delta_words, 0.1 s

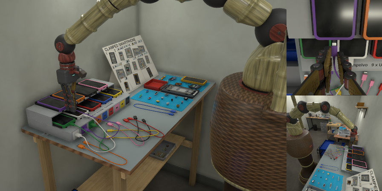R -311 547 1118, 1 100 0, 47 0 88, 11. Base. Camera 662, 0 40 91, 100 -1 0

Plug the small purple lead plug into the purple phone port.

R right 0 tipaway 0 close 11
